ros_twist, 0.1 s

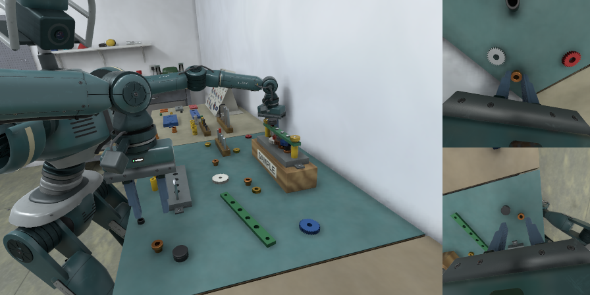R 386 -253 128, 0 0 -100, -93 -38 0, 38. L 619 451 27, 6 9 -99, -84 54 0, 23. Base. Camera 595 -593 384, -19 91 -37, 98 17 -8

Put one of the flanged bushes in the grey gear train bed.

right_twist: {linear: {x: 0.000, y: 0.000, z: 0.000}, angular: {x: 0.00, y: 0.00, z: 0.00}}
right_gripper: {position: 0.038}
left_twist: {linear: {x: -0.007, y: -0.007, z: 0.060}, angular: {x: 0.00, y: 0.00, z: 0.09}}
left_gripper: {position: 0.000}
cmd_vel: {linear: {x: 0.000, y: 0.000}, angular: {z: 0.00}}
